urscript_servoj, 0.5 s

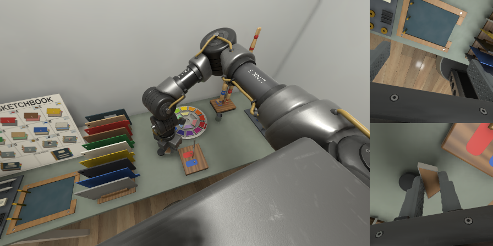R joints 92 10 -113 116 -68 -8 69, 405 -88 62, 0 0 -100, -83 -56 0, 22. L joints -29 136 22 111 -60 31 140, 456 439 309, 0 0 -100, 0 -100 0, 110. Torso joints 691. Base. Head -25 53. Camera 118 -31 638, 54 -25 -80, -42 -91 0
servoj([1.6057, 0.1769, -1.9793, 2.0177, -1.1911, -0.1368, 1.2081]) # right
rq_move(204) # right
servoj([-0.5001, 2.3797, 0.3800, 1.9386, -1.0400, 0.5390, 2.4498]) # left
rq_move(0) # left
set_torso([0.691])
set_base([0.000, 0.000, 0.0000])
set_head([-0.4343, 0.9267])

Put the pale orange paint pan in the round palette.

servoj([1.6137, 0.4298, -1.9552, 1.8721, -1.2061, -0.0674, 1.6986]) # right
rq_move(215) # right
servoj([-0.5016, 2.3791, 0.3798, 1.9389, -1.0394, 0.5369, 2.4501]) # left
set_torso([0.692])
set_base([0.000, 0.000, -0.0002])
